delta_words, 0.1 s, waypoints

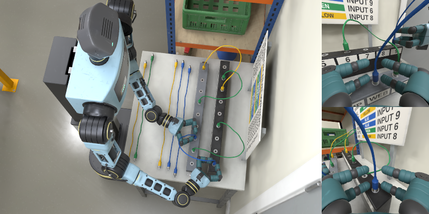R 159 1724 362, 69 6 72, 72 0 -69, 21, tips 19 -19 109, 19 19 109, -19 18 109, -19 -18 109. L 82 1773 480, 87 6 -49, -49 2 -87, 20, tips 19 18 109, 19 -18 109, -19 -18 109, -19 18 109. Base. Camera 1849, -4 94 33, 100 4 0

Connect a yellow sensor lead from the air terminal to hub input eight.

R left 20 up 18 near 20 tipaway 0 close 1t500500500i500501500m500500500r500500500 L left 25 up 19 away 15 tipaway 0t500500500i500500500m500500500r500500500 B501500500
